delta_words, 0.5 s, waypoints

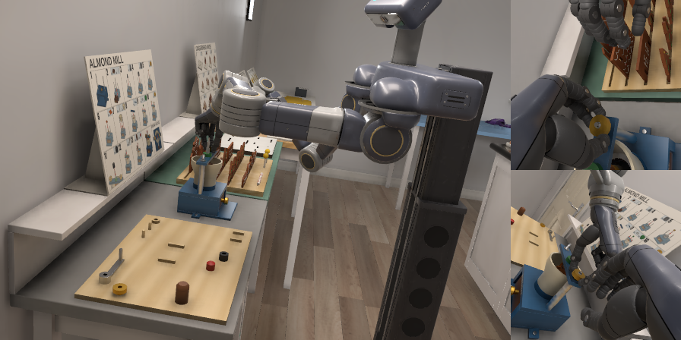R -33 333 1507, -27 85 -45, -39 -53 -75, 20, tips 15 30 124, 21 64 125, 4 64 125, -12 65 122, -28 67 109. L -86 370 1398, -1 100 0, 50 0 -87, 18, tips 16 -34 123, 24 -69 126, 4 -65 125, -10 -43 56, -22 -41 51. Base. Camera 549, 4 29 96, 99 -13 0

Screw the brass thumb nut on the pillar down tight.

R right 2 near 1 tipaway 0 open 1t500500500i500500499m500501499r500500500l500501500 L right 1 down 1 away 5 cw 3 close 15t500479491i497524491m501516493r500500500l500500500 B500500500
